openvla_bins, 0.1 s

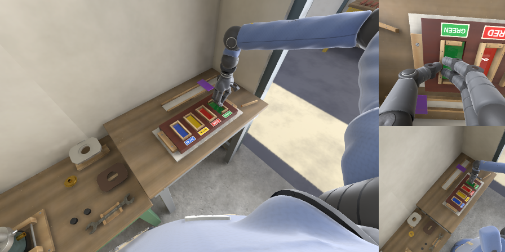R 184 -145 947, 0 59 81, -78 51 -37, 0, tips 0 -11 176, 15 9 178, -15 9 178. Base. Head -13 53. Camera 747, 0 -60 -80

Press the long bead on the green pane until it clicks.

128 128 128 128 128 128 0 128 128 127 128 128 128 128 127 127 128 128 128 128 128
